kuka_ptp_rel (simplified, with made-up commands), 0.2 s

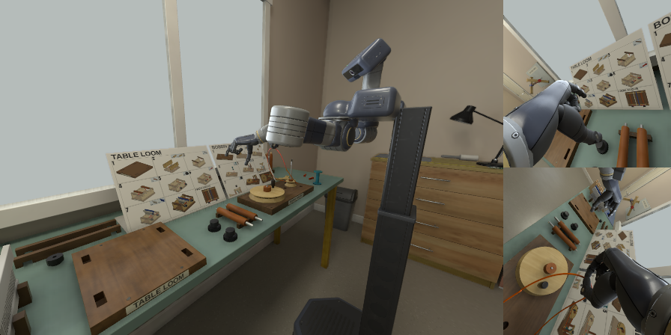R joints 27 91 -68 91 94 -72 -30, 488 13 312, 28 -1 -96, 1 100 -1, 0, tips 18 40 107, 19 52 108, 7 45 63, -10 43 56, -22 42 51. L joints 82 97 -83 131 40 -80 90, 461 340 300, 39 13 -91, -76 -51 -40, 57, tips 15 2 124, 15 -96 125, 6 -44 74, -10 -40 66, -22 -39 60. Torso joints 707. Base. Camera -133 910 438, 65 -73 -21, -75 -66 0

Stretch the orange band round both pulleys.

R: PTP_REL {A1 -4.24, A2 -2.81, A3 -3.41, A4 -2.87, A5 -2.19, A6 1.55, A7 0.91}
L: PTP_REL {A1 -0.05, A2 -0.12, A3 -0.24, A4 0.03, A5 -0.27, A6 0.01, A7 0.11}
L: GRIP(57.0)
SET_torso({t1 1.0})
